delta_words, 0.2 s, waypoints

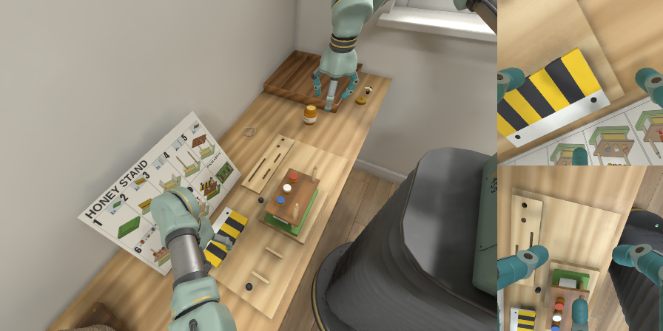R 198 445 561, 0 100 0, 65 0 -76, 69, tips 0 -42 147, 37 22 146, -37 21 147. L -185 635 196, 0 100 0, -54 0 -84, 115, tips 0 66 147, 57 -33 147, -56 -33 147. Base. Camera 728, -8 80 59, 100 10 0

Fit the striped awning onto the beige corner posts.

R away 1 tipaway 0 open 1t500500500i500500500m499500500 L down 15 cw 1 open 1t500500500i500500500m499499500 B500500500
